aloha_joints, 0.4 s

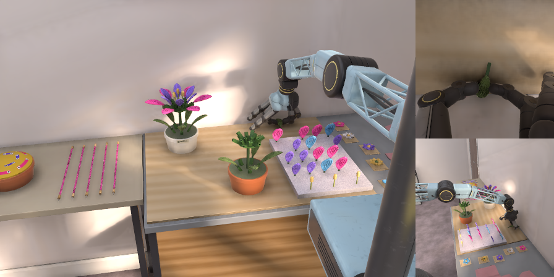R joints -1 88 10 25 -10 51 -86, 1073 61 17, 27 4 -96, -3 100 3, 18, tips 0 -24 157, 30 121 160, 0 18 160, -30 120 161. Torso joints 597. Camera -433 467 864, 86 -6 -51, -9 -100 -3
[-0.017, 1.545, 0.171, 0.441, -0.169, 0.891, -1.507, 0.12, 0.000, -0.024, 0.157, 0.030, 0.121, 0.160, 0.000, 0.018, 0.160, -0.030, 0.120, 0.161, 0.597]

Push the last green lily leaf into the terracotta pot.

[-0.015, 1.537, 0.171, 0.456, -0.169, 0.884, -1.507, 0.10, 0.000, -0.022, 0.157, 0.030, 0.120, 0.162, 0.000, 0.016, 0.159, -0.030, 0.119, 0.161, 0.597]
